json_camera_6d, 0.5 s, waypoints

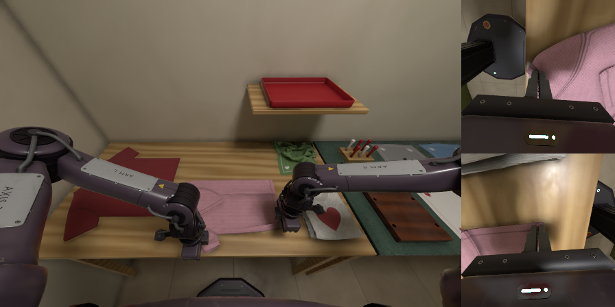R 197 275 600, 0 70 71, 0 71 -70, 2. L -114 328 544, 0 70 71, 0 -71 70, 2. Base. Head 0 45. Camera 642, 0 -70 -71
{"right": {"position": [0.197, 0.275, 0.600], "rotation": [1.000, 0.001, -0.002, -0.002, 0.712, -0.703], "gripper": 0.002}, "left": {"position": [-0.114, 0.328, 0.544], "rotation": [-1.000, 0.000, 0.001, 0.001, -0.711, 0.703], "gripper": 0.002}, "base": [0.000, 0.000, 0.000], "head": [0.001, 0.787]}

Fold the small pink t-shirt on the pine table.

{"right": {"position": [0.198, 0.261, 0.593], "rotation": [1.000, 0.002, 0.000, -0.001, 0.676, -0.737], "gripper": 0.004}, "left": {"position": [-0.113, 0.291, 0.524], "rotation": [-1.000, 0.001, 0.000, -0.001, -0.677, 0.736], "gripper": 0.000}, "base": [0.000, 0.000, 0.000], "head": [0.000, 0.787]}
